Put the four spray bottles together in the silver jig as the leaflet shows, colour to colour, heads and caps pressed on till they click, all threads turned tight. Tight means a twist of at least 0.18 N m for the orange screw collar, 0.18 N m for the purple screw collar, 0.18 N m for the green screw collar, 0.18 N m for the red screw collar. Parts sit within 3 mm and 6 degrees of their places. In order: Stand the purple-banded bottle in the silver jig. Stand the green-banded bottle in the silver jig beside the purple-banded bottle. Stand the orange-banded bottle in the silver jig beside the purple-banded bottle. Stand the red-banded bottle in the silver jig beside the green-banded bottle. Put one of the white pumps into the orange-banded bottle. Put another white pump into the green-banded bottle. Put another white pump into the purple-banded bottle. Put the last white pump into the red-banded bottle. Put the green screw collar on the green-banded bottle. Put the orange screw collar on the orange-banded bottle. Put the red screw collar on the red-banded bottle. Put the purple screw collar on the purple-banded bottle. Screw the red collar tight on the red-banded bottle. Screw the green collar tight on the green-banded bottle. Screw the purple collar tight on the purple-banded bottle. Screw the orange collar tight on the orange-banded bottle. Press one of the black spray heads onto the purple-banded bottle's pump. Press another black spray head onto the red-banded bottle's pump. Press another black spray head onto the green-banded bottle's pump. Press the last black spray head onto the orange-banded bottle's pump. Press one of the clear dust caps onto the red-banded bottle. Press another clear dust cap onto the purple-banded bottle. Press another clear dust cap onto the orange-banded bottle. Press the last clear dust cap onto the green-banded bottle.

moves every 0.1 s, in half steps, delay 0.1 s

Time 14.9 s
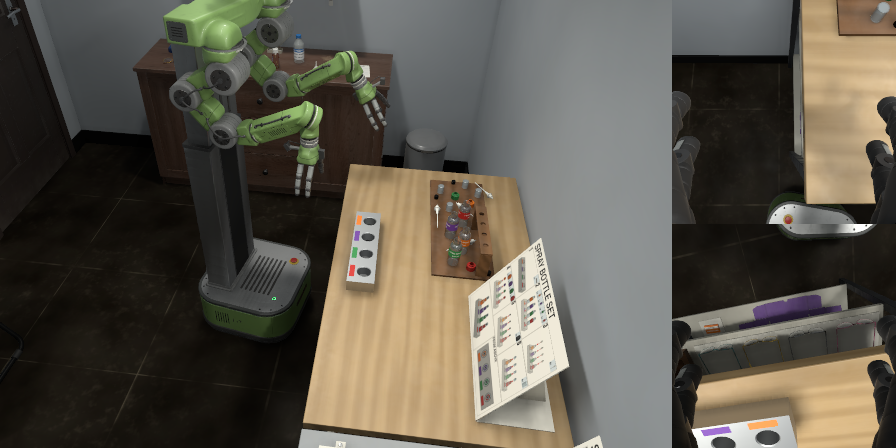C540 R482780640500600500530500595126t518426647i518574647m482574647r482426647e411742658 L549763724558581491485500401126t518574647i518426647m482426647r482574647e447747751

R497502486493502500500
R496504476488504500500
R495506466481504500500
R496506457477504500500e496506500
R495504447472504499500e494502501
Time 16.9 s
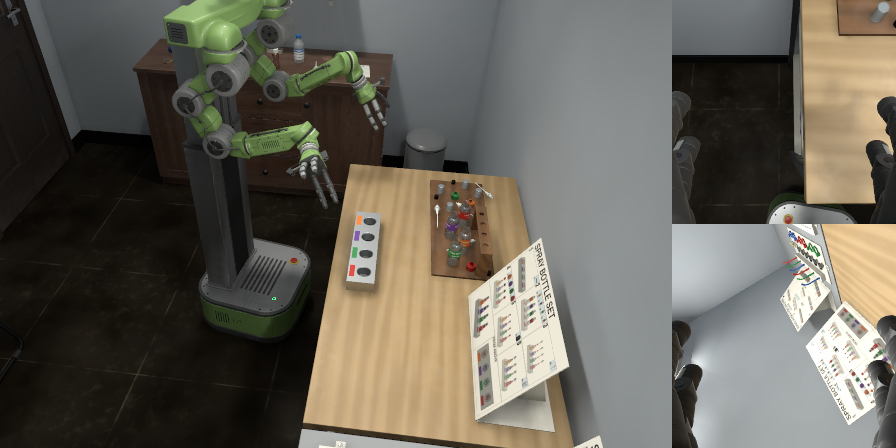C540 R495740584528502404542589514126t518426647i518574647m482574647r482426647e403753659 L549763724558581491485500401126t518574647i518426647m482426647r482574647e447746751

R570418558441456501500
R572428570444452507500
R571442579446452516500
R567456586447454521500
R564468591448456524500
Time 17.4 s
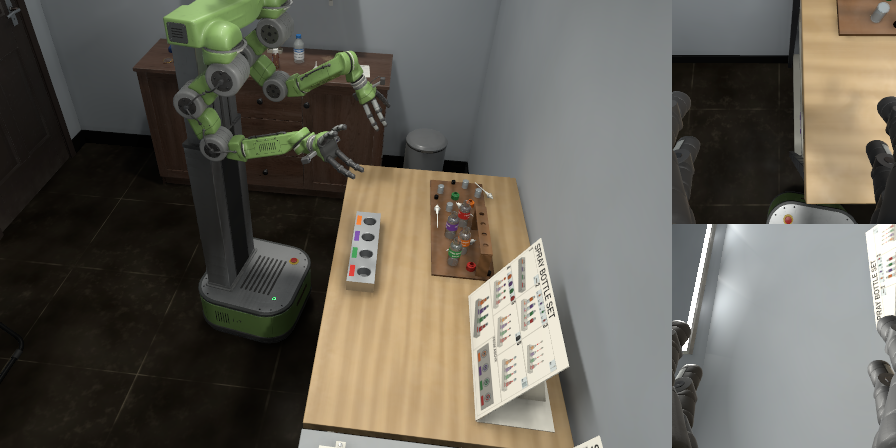C540 R516720602564463433535592483126t518426647i518574647m482574647r482426647e401756660 L549763724558581491485500401126t518574647i518426647m482426647r482574647e447746751

R561482592450458528500
R557494590452460532500
R553506589456462534500
R550520587459462536500
R544532581461464537500
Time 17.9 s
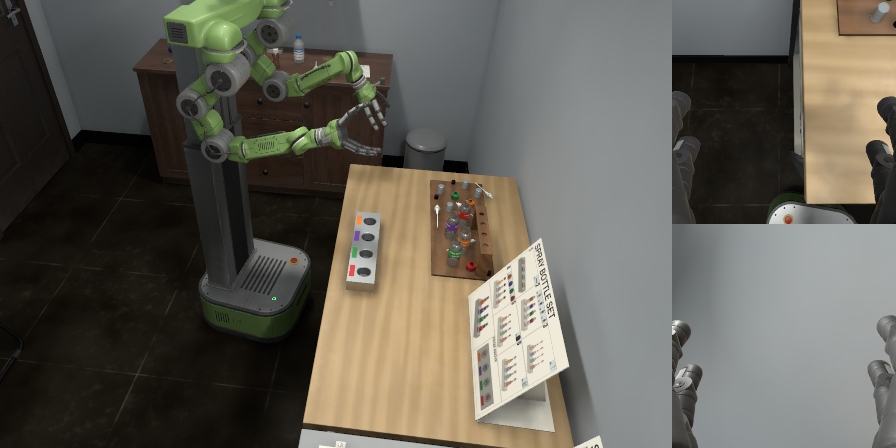C540 R533718627592466478521586454126t518426647i518574647m482574647r482426647e403758660 L549763724558581491485500401126t518574647i518426647m482426647r482574647e447746751

R533540572464468539500
R525548562465470542500
R517556548466474543500
R509558534468478544500
R501560522470484545500
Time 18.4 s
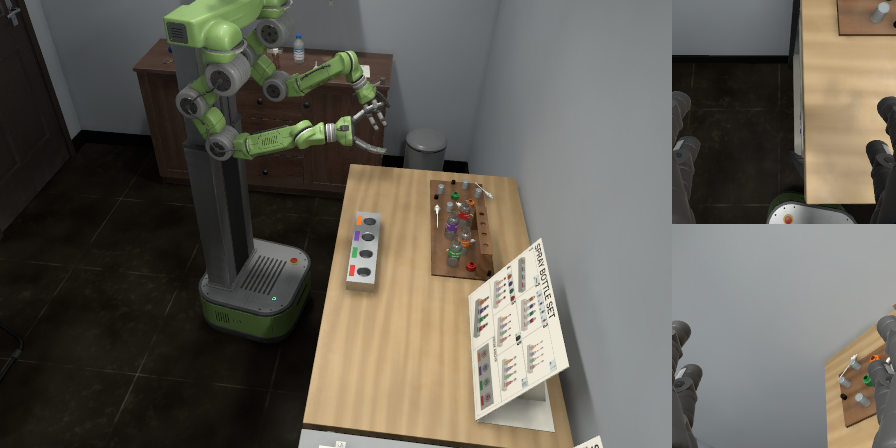C540 R541733645600501509506573432126t518426647i518574647m482574647r482426647e408754659 L549763724558581491485500401126t518574647i518426647m482426647r482574647e447747751

R491562506471490543500
R484560495474492543500
R479554485475496541500
R475550475473500540500
R471544470474502538500
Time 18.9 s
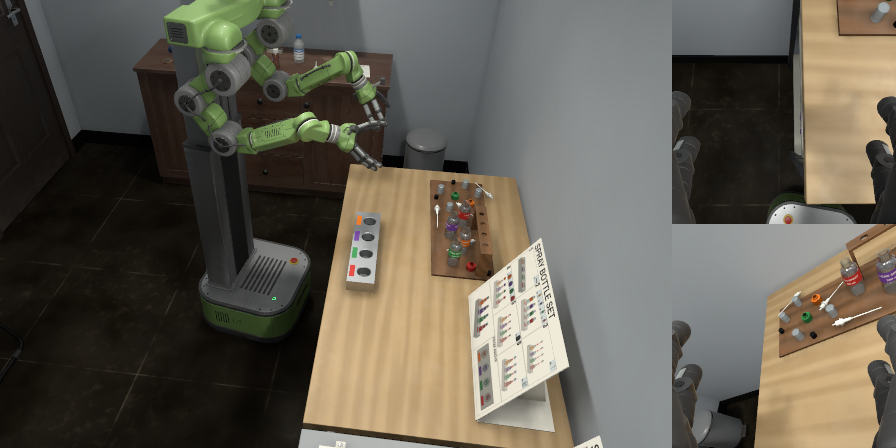C540 R538750644590542511486551415126t518426647i518574647m482574647r482426647e412748658 L549763724558581491485500401126t518574647i518426647m482426647r482574647e447747751

R467536466478506536500
R466532460479508534500
R464526459479508530500
R464520459480508528500
R465512462483508524500
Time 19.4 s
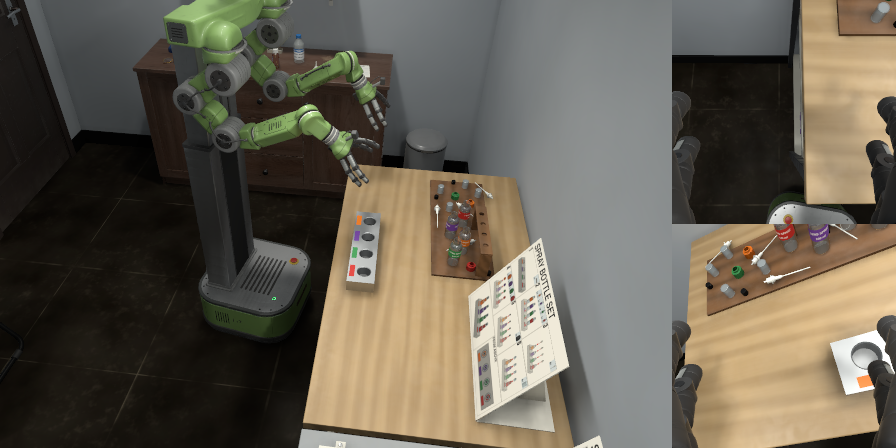C540 R529760634575566496471528409126t518426647i518574647m482574647r482426647e413745658 L549763724558581491485500401126t518574647i518426647m482426647r482574647e447747751

R467508466484510523500
R471508468486510519500
R473504472488508516500
R475500475489506514500
R479498480491506511500
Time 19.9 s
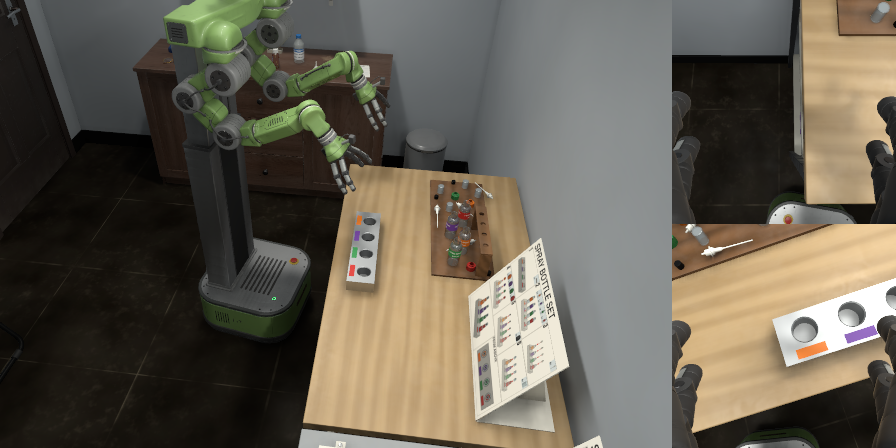C540 R520763623558579480459507409126t518426647i518574647m482574647r482426647e415742657 L549763724558581491485500401126t518574647i518426647m482426647r482574647e447746751

R483500485494504510500
R489500491496502507500
R494498494
hold
hold
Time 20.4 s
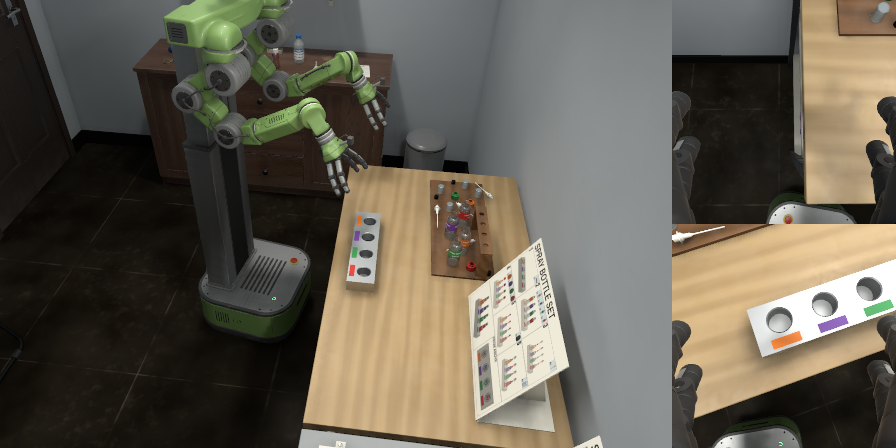C540 R517763620553581475457500410126t518426647i518574647m482574647r482426647e416741657 L549763724558581491485500401126t518574647i518426647m482426647r482574647e447746751

hold
hold
hold
R496496502
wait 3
R513500498t500504500i500496500m500496500r500504500 Le495490504
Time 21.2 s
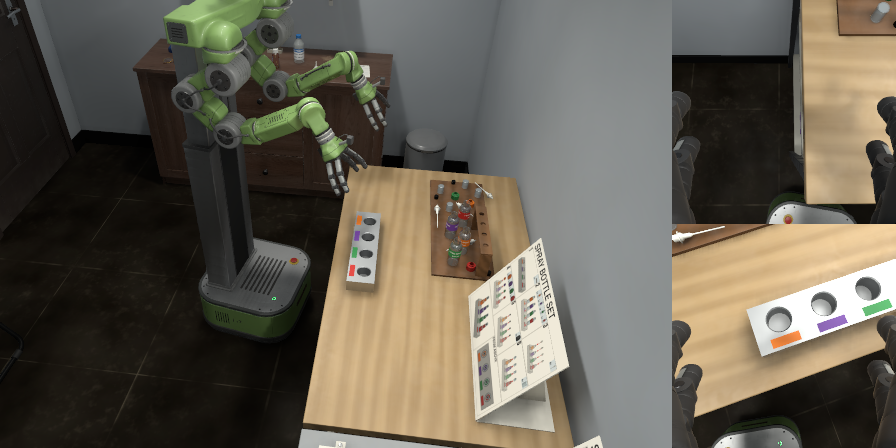C540 R517763620553581475457500410126t518426647i518574647m482574647r482426647e415741657 L549763724558581491485500401126t518574647i518426647m482426647r482574647e447746751

R529498495498500499500t500509500i500491500m500491500r500509500
R555496491498500496500t500512500i500488500m500488500r500512500
R580496488497498493500t500510500i500489500m500489500r500511500
R599496484497498493500t500507500i500489500m500489500r500511500
R607498484496498491500t500505500i500489500m500489500r500511500
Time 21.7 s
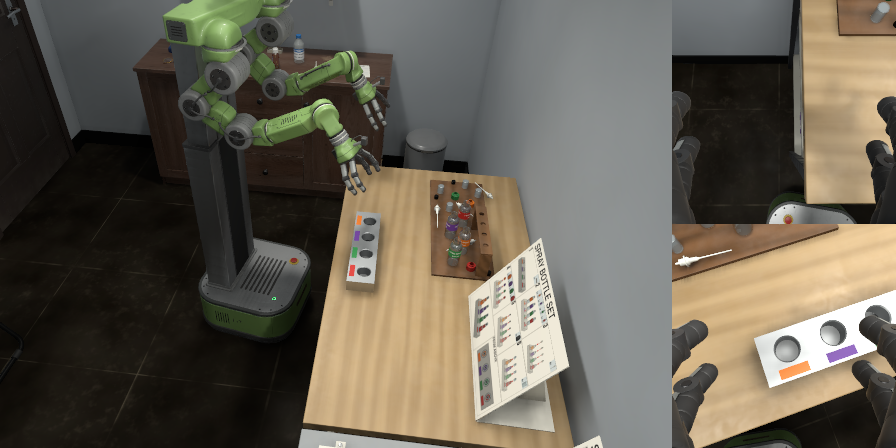C540 R534762617555579474457500410102t518441647i518558647m482558647r482442647e430740653 L549763724558581491485500401126t518574647i518426647m482426647r482574647e447745751

R611500484496496491500t500505500i500489500m500489500r500511500
R609504483496496491500t500506500i500489500m500489500r500511500
R607508484496498491500t500507500i500489500m500489500r500511500
R607512484496498491500t500508500i500489500m500489500r500511500
R607514484496496491500t500509500i500489500m500489500r500511500
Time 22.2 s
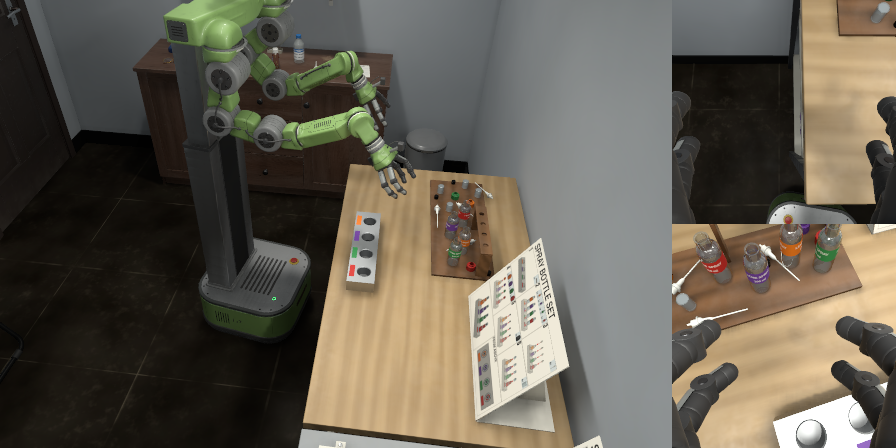C540 R562764613560575473459500409078t518449647i518543647m482543647r482457647e449738648 L549763724558581491485500401126t518574647i518426647m482426647r482574647e446745751

R607518484497496489500t500509500i500488500m500488500r500512500
R606524485496496488500t500509500i500488500m500488500r500512500
R603526486495498490500t500510500i500495500m500494500r500506500
R596526486496498491500t500512500i500495500m500495500r500505500
R583524488498496492500t500505499i500497499m500497499r500503499 L497498501
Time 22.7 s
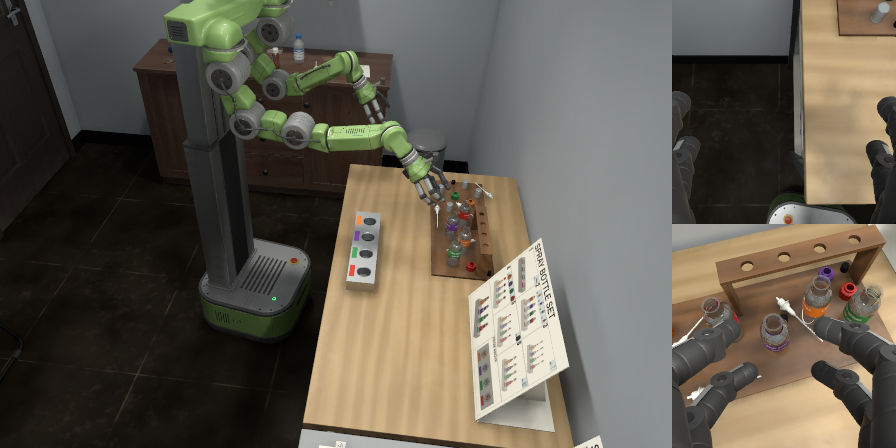C540 R594771608566569472462500408047t518466647i518529647m482528647r482472647e477730643 L549763724558581491485500401126t518574647i518426647m482426647r482574647e446745751

R557518491497498493500t500509498i500483496m500484496r500516496
R534508495t500503500i500499500m500499500r500501500
R513502498t500505500i500495499m500495499r500505499
Rt500501501i500507502m500507502r500493502
Ri500505501m500505501r500495501
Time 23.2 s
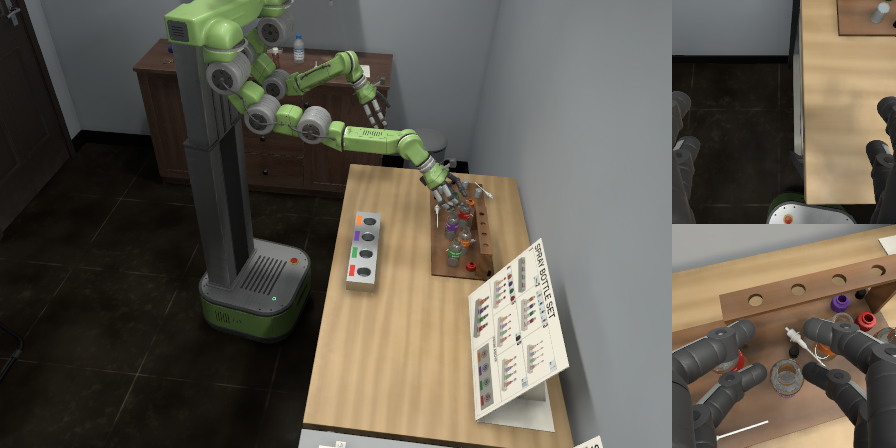C540 R603774606568567472463499407032t518474646i518522646m482521646r482479646e485725641 L549763724558581491485500401126t518574647i518426647m482426647r482574647e446745751

R497500501501500498500
hold
R498502499
R502510497
R504522493
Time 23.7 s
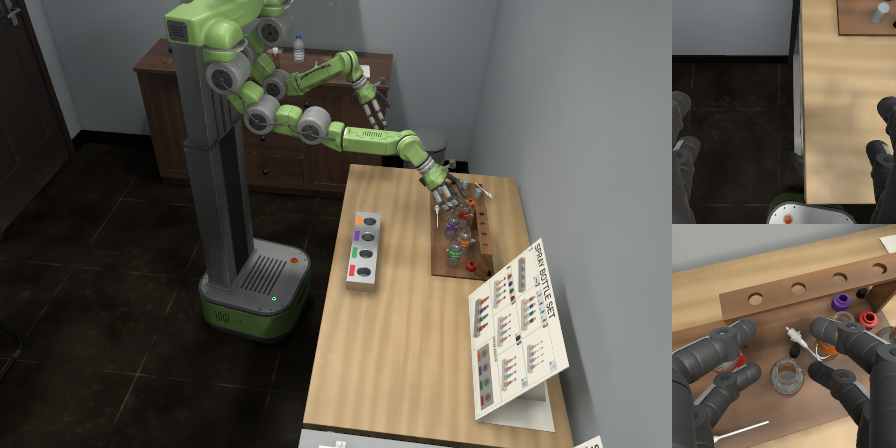C540 R604775606569567472463500407037t518473647i518526647m482526647r482474647e486726641 L549763724558581491485500401126t518574647i518426647m482426647r482574647e446745751

R503528495
R500528500
R497522501
R494516501
R497506501
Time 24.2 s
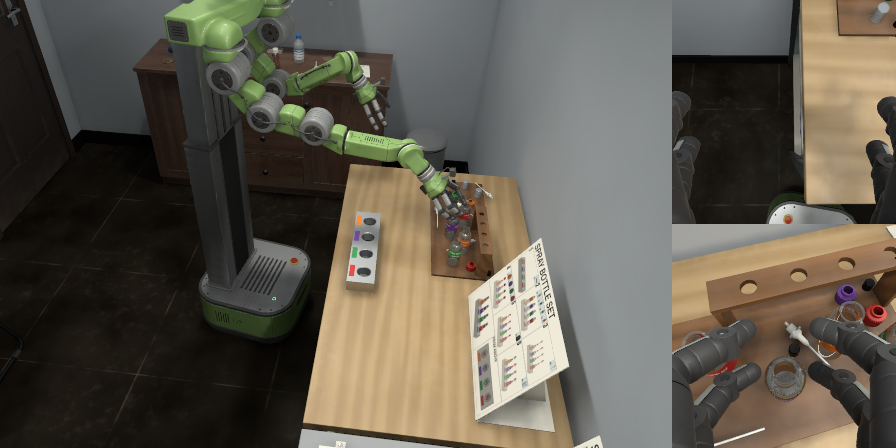C540 R605782605569567472463500407037t518473647i518526647m482526647r482474647e487726640 L549763724558581491485500401126t518574647i518426647m482426647r482574647e446745751

R497502501
hold
Rt500503500i500497500m500497500r500503500
Rt500509500i500491500m500491500r500509500
Rt500512500i500488500m500488500r500512500
Rt500502499i500497499m500497499r500503499
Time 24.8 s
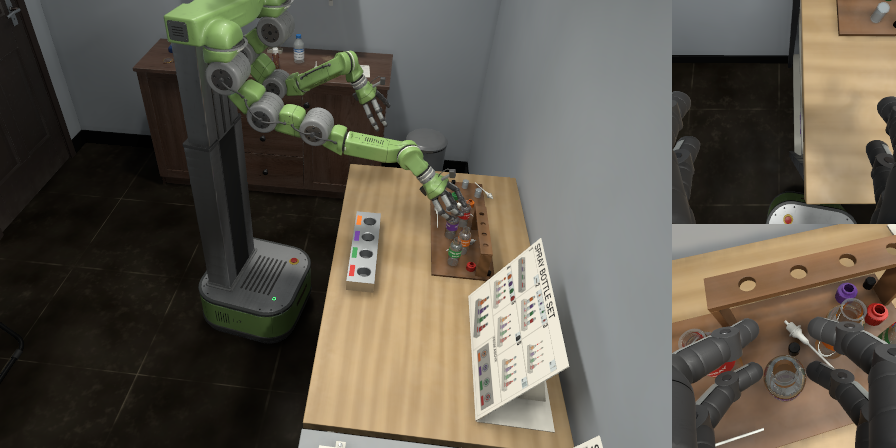C540 R605783605569567472463500407026t518479647i518521647m482521647r482479647e487726640 L549763724558581491485500401126t518574647i518426647m482426647r482574647e446745751

Rt500506498i500492497m500492497r500508497
Rt500508497i500488495m500487495r500513495
Rt500510497i500486495m500484495r500516495
hold
Rm500486495r500514495
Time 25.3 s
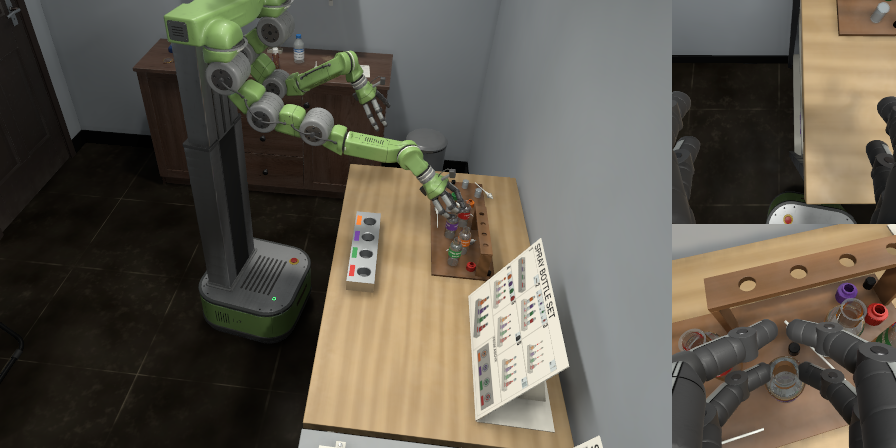C540 R605783605569567472463500407000t518491644i518506642m482517646r482484646e487726640 L549763724558581491485500401126t518574647i518426647m482426647r482574647e446745751

Ri500498500
hold
Rt500495502i500507503m500495499r500505499
Rt500494502i500508503m500496499r500504499
Rt500497501i500505502m500494498r500506498
Rt500503498i500496498m500488495r500512495
Rt500506497i500492496m500485494r500515494
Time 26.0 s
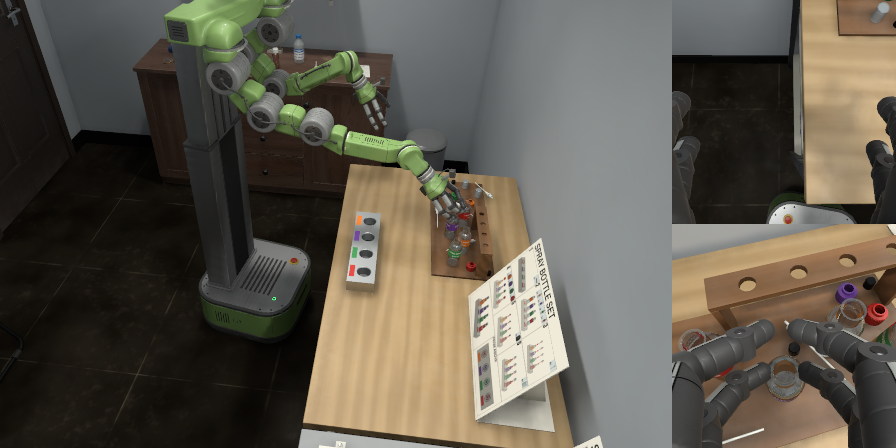C540 R605783605569567472463500407008t518487645i518511645m482517647r482483647e487726640 L549763724558581491485500401126t518574647i518426647m482426647r482574647e446745751

Rt500505498
Ri500496499
Ri500498500
hold
Rt500495502i500507502m500495498r500505498
Ri500508503m500496499r500504499
Rt500497502i500505502m500494498r500506498
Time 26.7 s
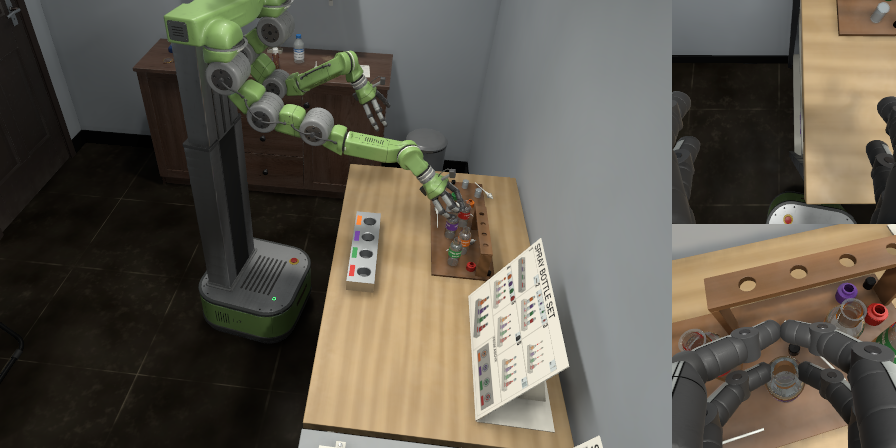C540 R605783605569567472463500407003t518489644i518508643m482517646r482483646e487726640 L549763724558581491485500401126t518574647i518426647m482426647r482574647e446745751

Rt500503499i500496499m500488496r500512496
Rt500506497i500492496m500485494r500515494
Rt500505498
Ri500496498
Rt500501500
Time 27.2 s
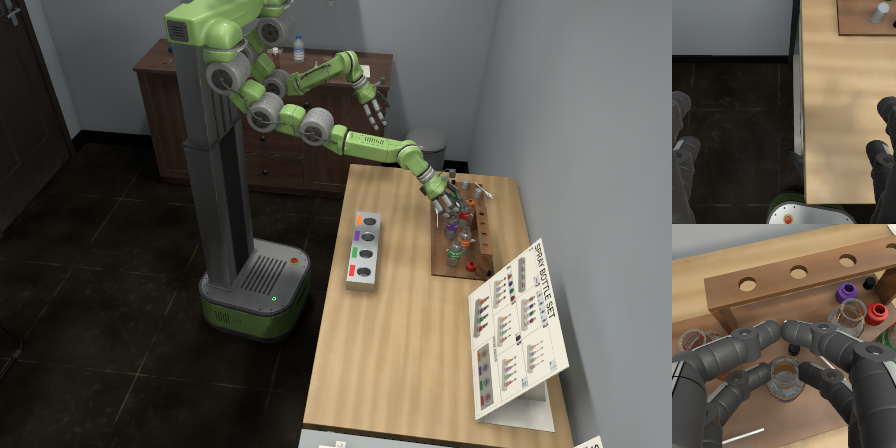C540 R605783605569567472463500407000t518492643i518505642m482516646r482484646e487726640 L549763724558581491485500401126t518574647i518426647m482426647r482574647e446745751

Rt500495502i500507503m500495499r500505499
Rt500494502i500508503m500496499r500504499
Rt500496501i500505502m500494498r500506498
Rt500503498i500496498m500488495r500512495
Rt500506497i500491496m500485494r500515494
Rt500505498i500492497
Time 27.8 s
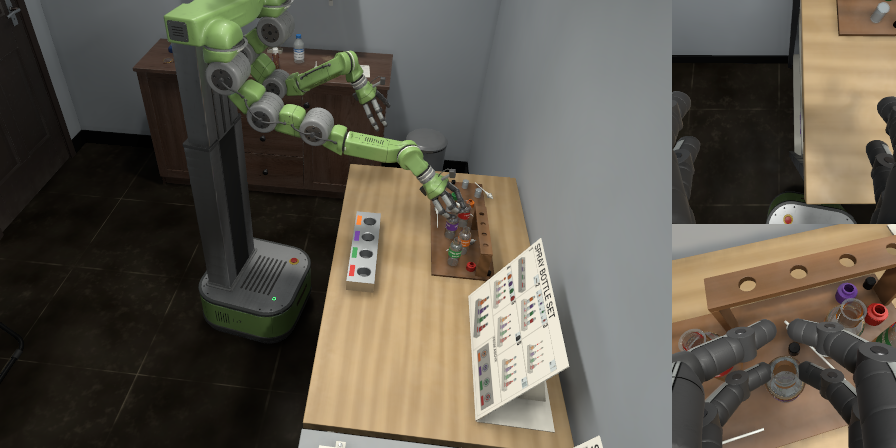C540 R605783605569567472463500407004t518489644i518509643m482517646r482483646e487726640 L549763724558581491485500401126t518574647i518426647m482426647r482574647e446745751

Ri500496499
Rt500501500r500514495
Rt500495503i500507503m500495499r500505499
Rt500494503i500508503m500496499r500504499
Rt500499501i500502501m500491497r500509497
Rt500505497i500494497m500485494r500515494
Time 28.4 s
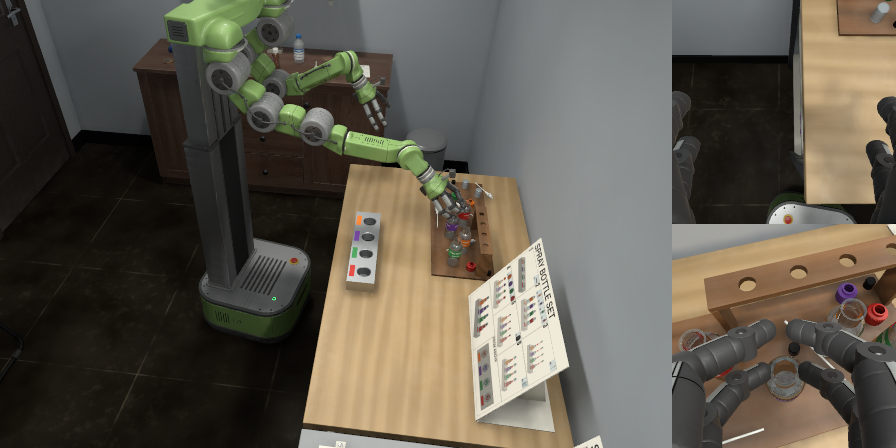C540 R605783605569567472463500407008t518487645i518511644m482517646r482483646e487726640 L549763724558581491485500401126t518574647i518426647m482426647r482574647e446745751

Rt500506497
hold
hold
Rt500501500
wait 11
R494496501e497514501 Le503498499
hold
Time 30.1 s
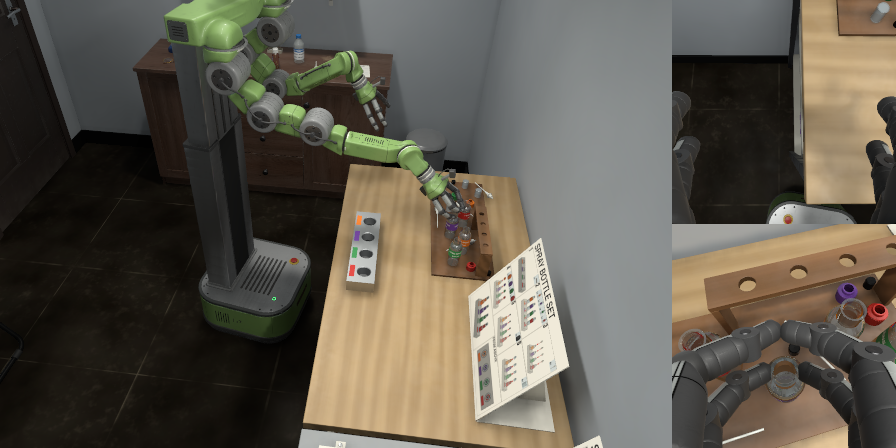C540 R605783605569567472463500407000t518491643i518505642m482517646r482484646e487728640 L549763724558581491485500401126t518574647i518426647m482426647r482574647e446745751

hold
hold
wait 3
R497498501
hold
hold
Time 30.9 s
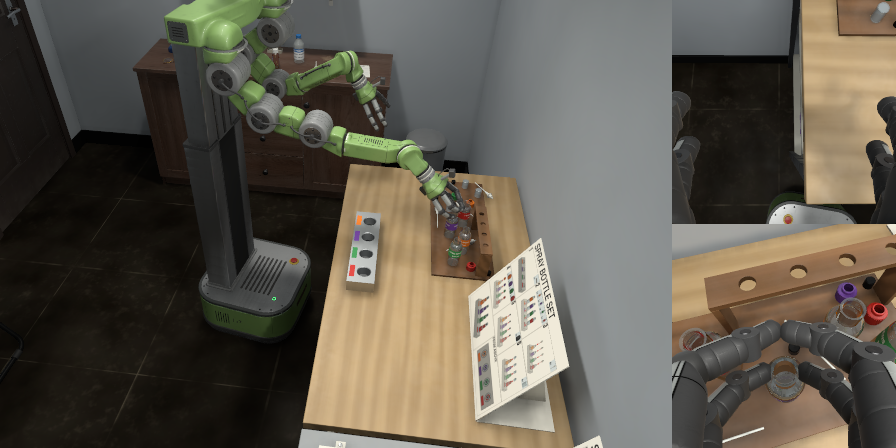C540 R604783605569567472463500407000t518491643i518505642m482517646r482484646e487728640 L549763724558581491485500401126t518574647i518426647m482426647r482574647e446745751

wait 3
R497484501
R496468500
R487450499
R474438496
R447434491500504500500
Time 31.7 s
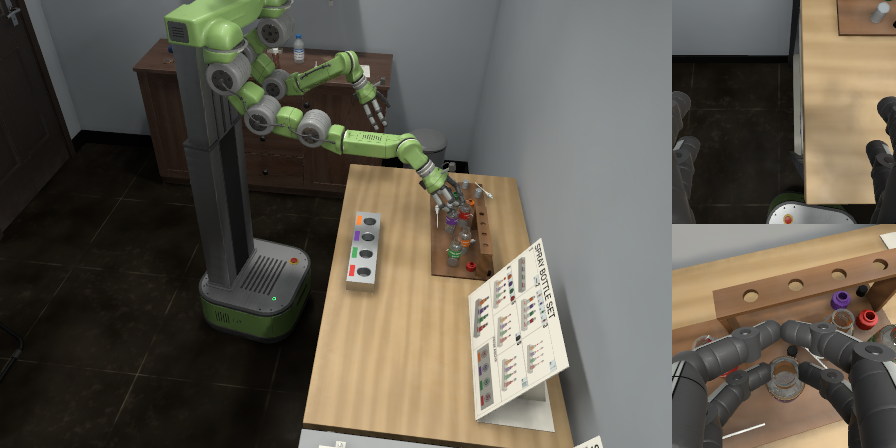C540 R602773605569567472463500407000t518491643i518505642m482517646r482484646e483728641 L549763724558581491485500401126t518574647i518426647m482426647r482574647e446745751

R417436486500506500500
R402444484500506500500e426538506 Le503498499
R397454481500506500500e428534507
R394468481501508503500e426530506 Le506504499
R392480480501508503500
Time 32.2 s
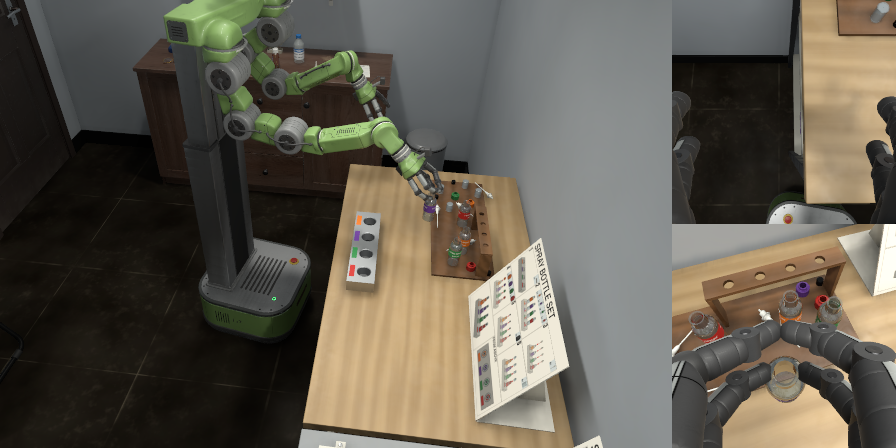C540 R577759600568566468457500410000t518491643i518505642m482517646r482484646e463737643 L549763724558581491485500401126t518574647i518426647m482426647r482574647e446745751

R391496479501508503500
R389506481500508500500
R391522482500508500500
R394534481501508503500
R403542482501506503500
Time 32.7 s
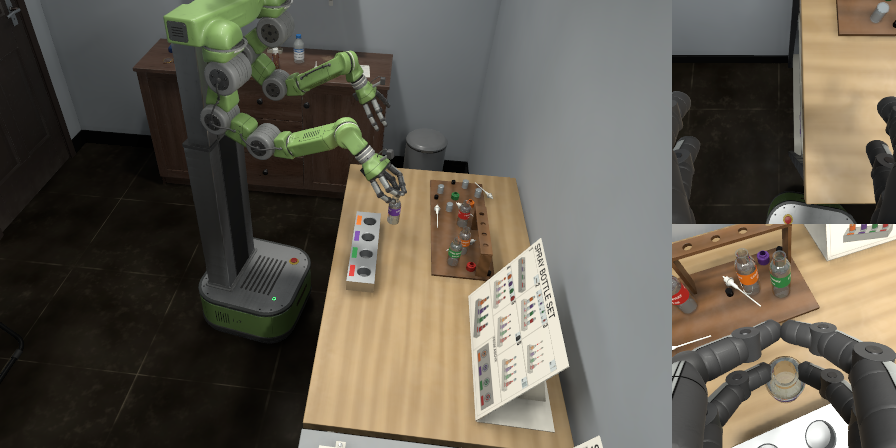C540 R547763595565567464451500413000t518491643i518505642m482517646r482484646e440746647 L549763724558581491485500401126t518574647i518426647m482426647r482574647e447745751

R415544485499506502500
R438536490
R459524494
R480512497502502501500
hold
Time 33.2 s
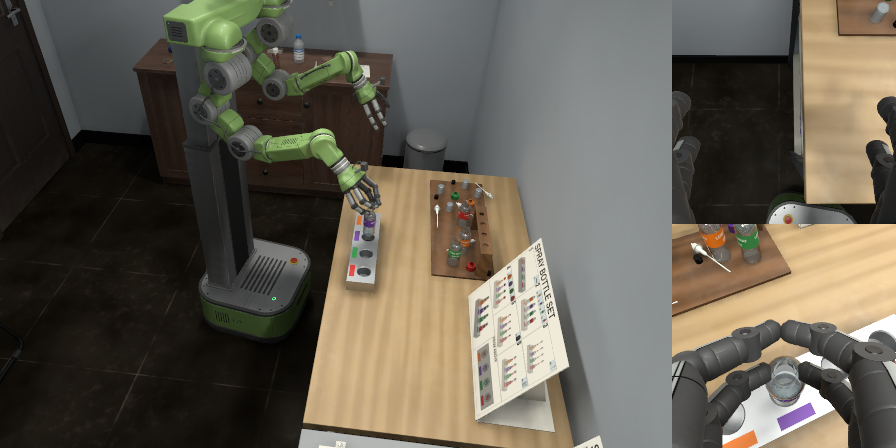C540 R533771593564567462449500414000t518491643i518505642m482517646r482484646e428749651 L549763724558581491485500401126t518574647i518426647m482426647r482574647e447745751

hold
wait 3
R497498501
hold
hold
hold
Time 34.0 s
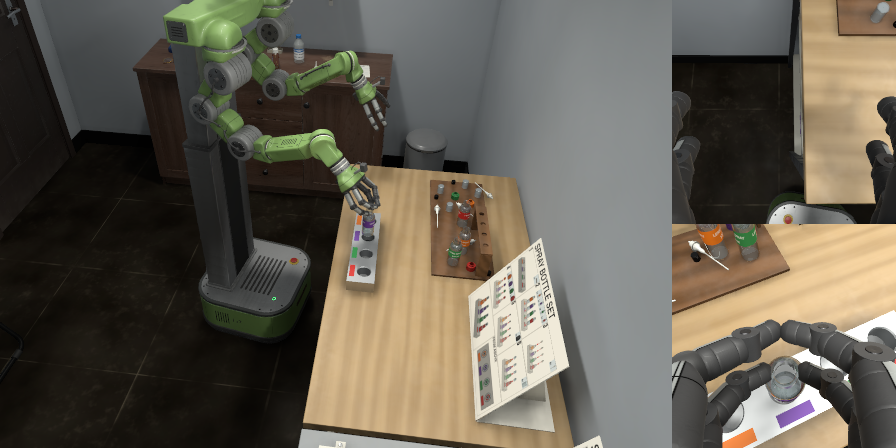C540 R533771593563568462449500414000t518491643i518505642m482517646r482484646e428749651 L549763724558581491485500401126t518574647i518426647m482426647r482574647e447745751

hold
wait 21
R499510506497500498500
R499520509495500497500
R497528508
R498530503
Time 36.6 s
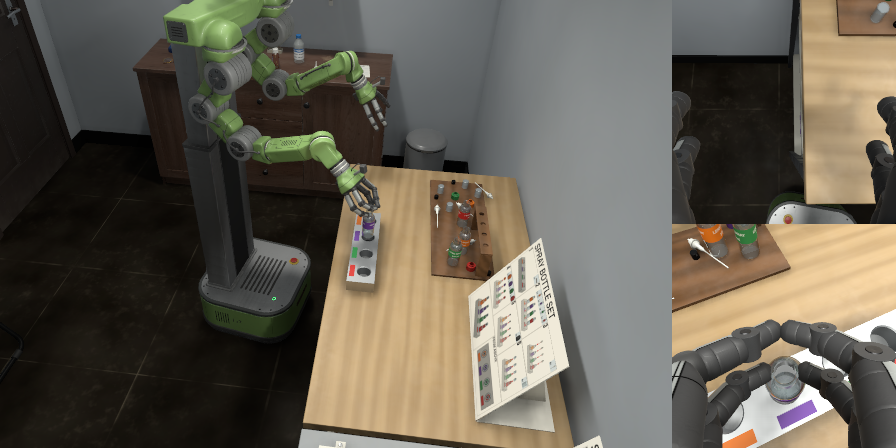C540 R533774594564566461449499414000t518491643i518505642m482517646r482484646e426751653 L549763724558581491485500401126t518574647i518426647m482426647r482574647e447745751

R497530501
R497526501
R497520501
R499516502m500486495r500514495
Rt500497501i500503501m500491497r500508497
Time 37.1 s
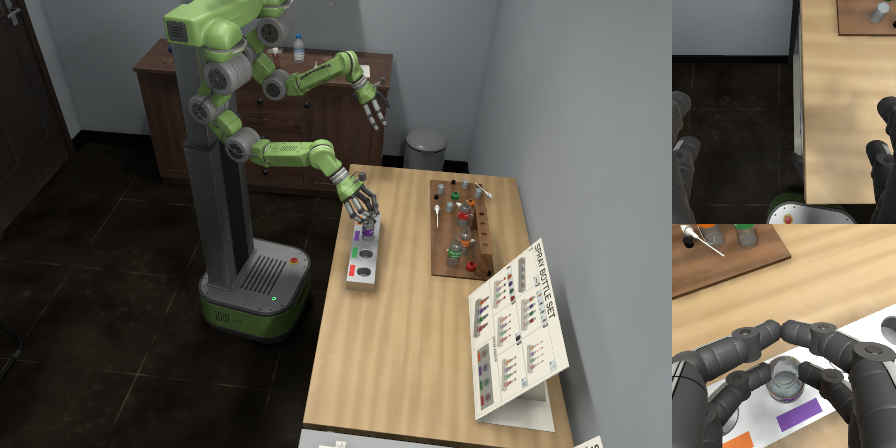C540 R533781594564566461449499414000t518491643i518505642m482517646r482484646e425753653 L549763724558581491485500401126t518574647i518426647m482426647r482574647e447745751

R497502501t500489502i500513503m500501499r500499499
Rt500484503i500519504m500508500r500492500
Ri500517503m500509500r500491500
Rt500493501i500510502m500508501r500492501
Rm500504501r500496501
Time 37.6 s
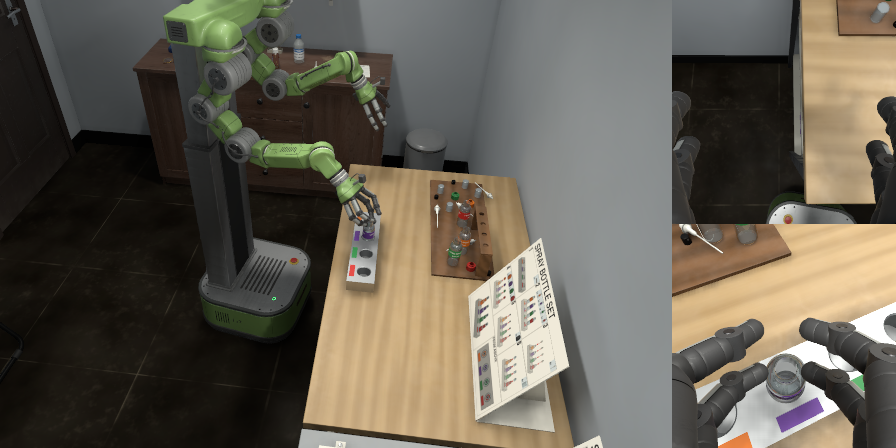C540 R533782594564566461449499414031t518476646i518523646m482524646r482476646e425753653 L549763724558581491485500401126t518574647i518426647m482426647r482574647e447745751

Rm500501500r500499500
hold
hold
R499484502
R499466502
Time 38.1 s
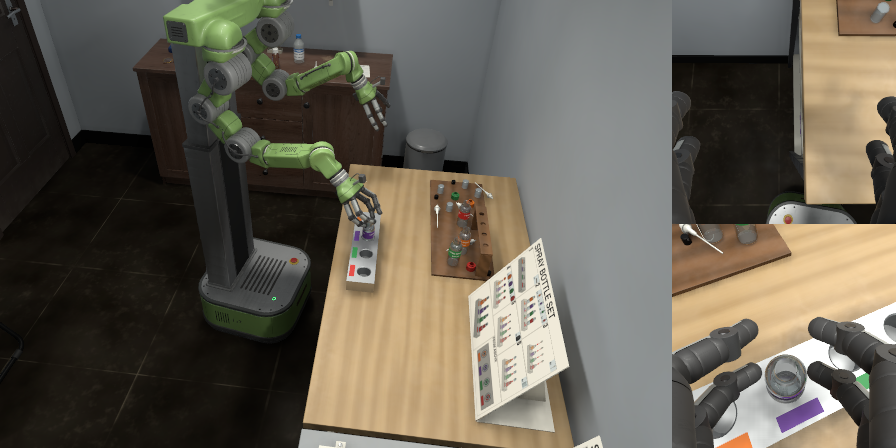C540 R533781594564566461449499414035t518475646i518525647m482526646r482474646e425753653 L549763724558581491485500401126t518574647i518426647m482426647r482574647e447745751

R497442501
R497428501
R497438501
R499458502
R500478500
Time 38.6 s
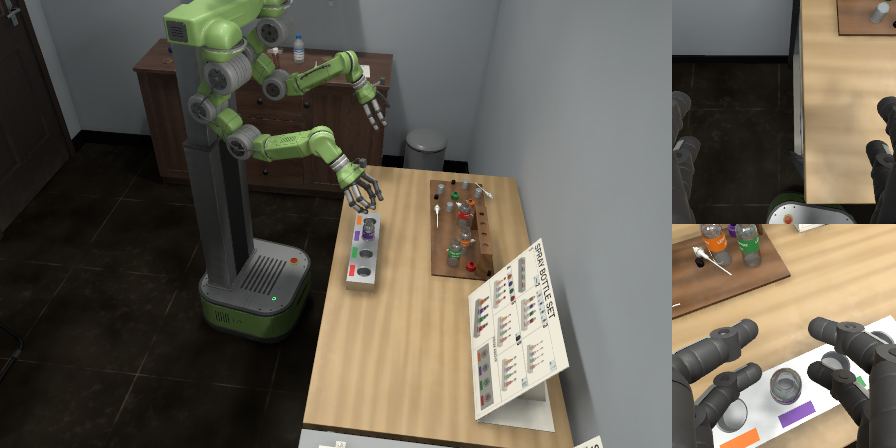C540 R533766594564566461449499414035t518475646i518525647m482526646r482474646e427749652 L549763724558581491485500401126t518574647i518426647m482426647r482574647e447745751

hold
hold
hold
B502500505
B508499519
B515497537
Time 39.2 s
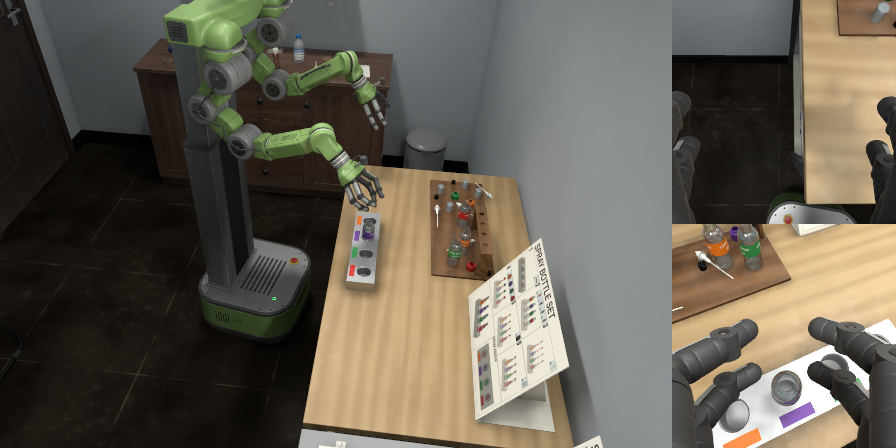C540 R535765595565566462450499414035t518475646i518525647m482526646r482474646e430748651 L549762726558581492486500401126t518574647i518426647m482426647r482574647e447745751

B519497549
R506504499500500500500 B519497550
B516497540
B510498523
hold
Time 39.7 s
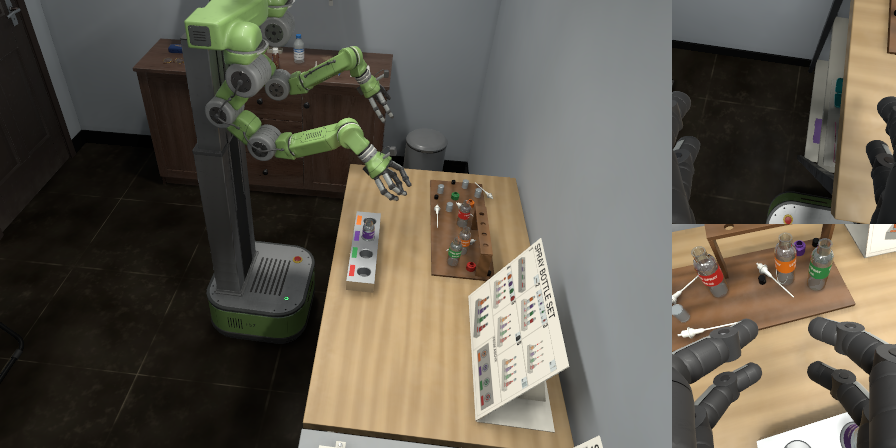C540 R561766611570566472464499407035t518475646i518525647m482526646r482474646e446749651 L555763743558581501502500400126t518574647i518426647m482426647r482574647e448745752

hold
hold
hold
hold
hold
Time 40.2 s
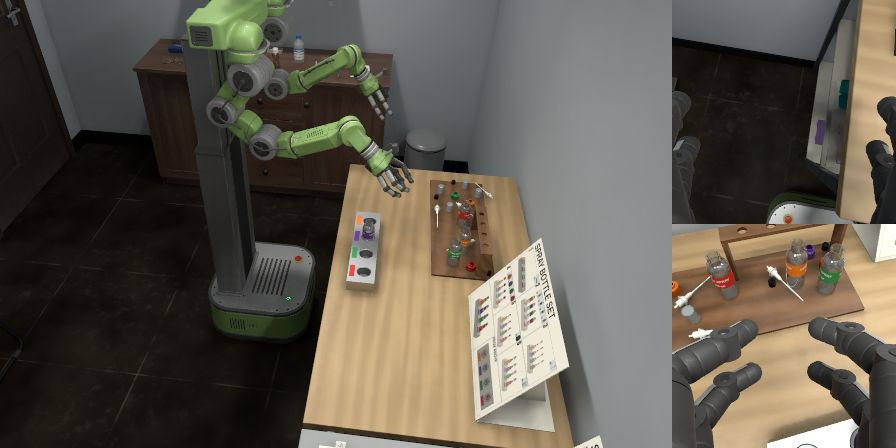C540 R560765612571565473464499407035t518475646i518525647m482526646r482474646e446749651 L553762744559581502502500400126t518574647i518426647m482426647r482574647e448745752

hold
hold
hold
R498496499t500499500i500501500m500501500r500499500
R513498487501498503500
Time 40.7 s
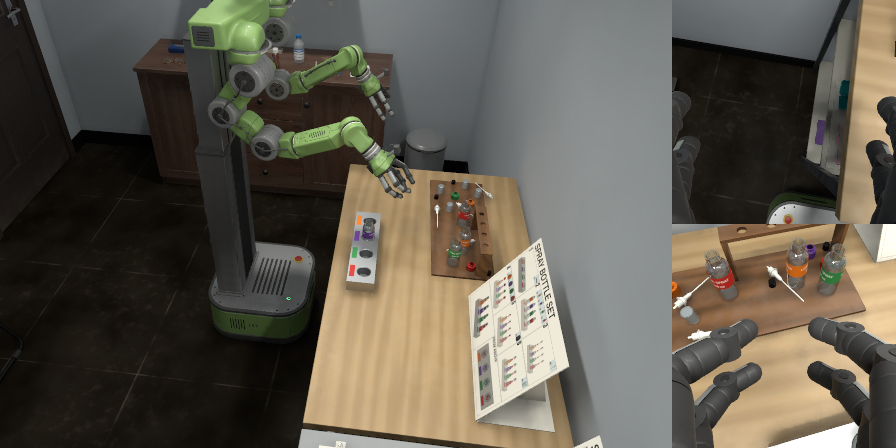C540 R560765612570566473464499407035t518475646i518525647m482526646r482474646e446749651 L554763744559581502502500400126t518574647i518426647m482426647r482574647e448745752

R531500470502494504500
R553500448503492507500
R570500433502488508500
R577500425504486509500
R575506424503488511500
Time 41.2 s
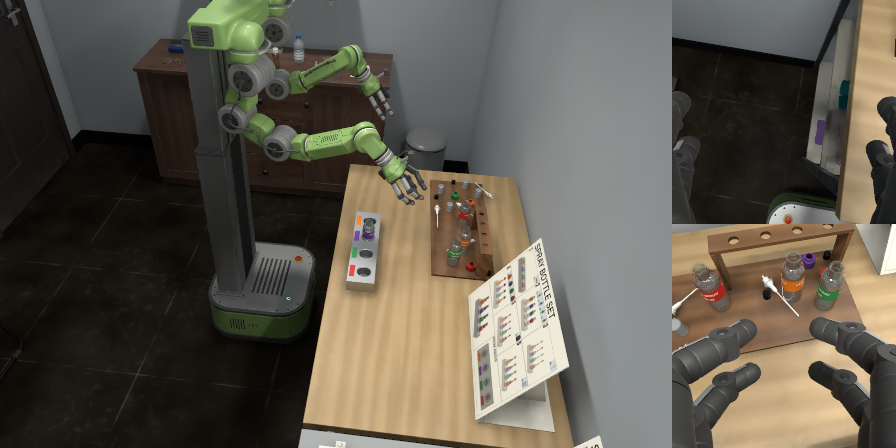C540 R574766600568570479472499404036t518474646i518526647m482527646r482473646e466743641 L554763744559581502502500400126t518574647i518426647m482426647r482574647e448745752

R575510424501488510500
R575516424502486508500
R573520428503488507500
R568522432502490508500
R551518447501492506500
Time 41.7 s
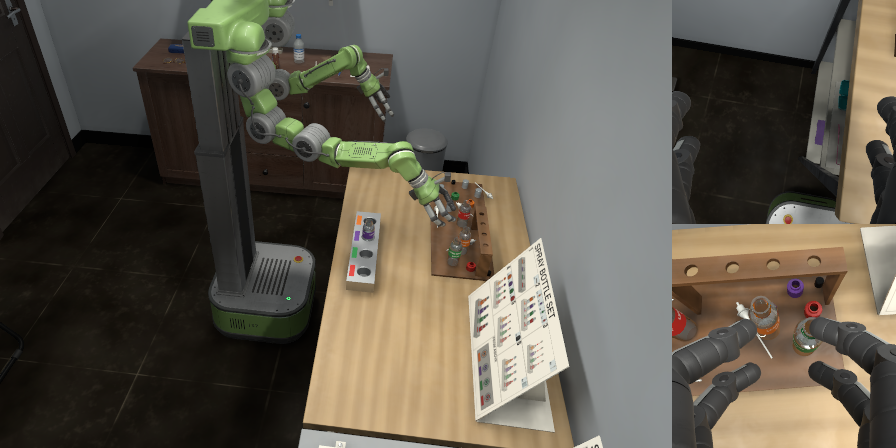C540 R595772579563577490483500401036t518474646i518526647m482527646r482473646e491728622 L554763743559581502502500400126t518574647i518426647m482426647r482574647e448745752

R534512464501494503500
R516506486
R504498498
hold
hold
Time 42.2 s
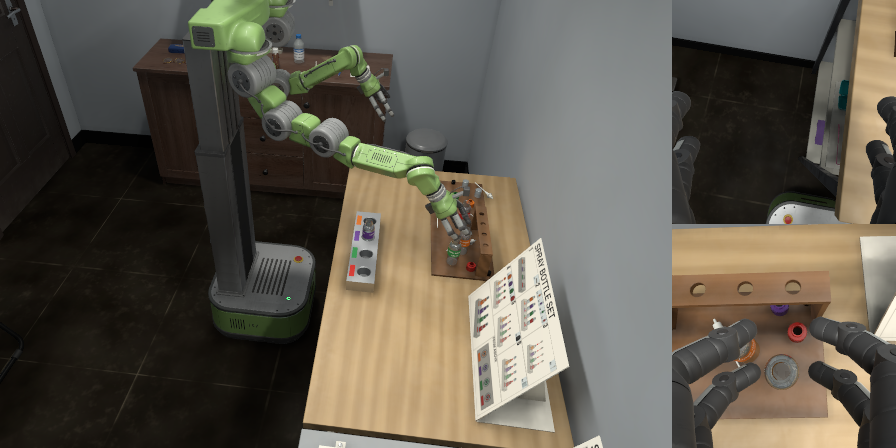C540 R601774572561579493487501401036t518474646i518526647m482527646r482473646e497722617 L554763743559581502502500400126t518574647i518426647m482426647r482574647e448745752

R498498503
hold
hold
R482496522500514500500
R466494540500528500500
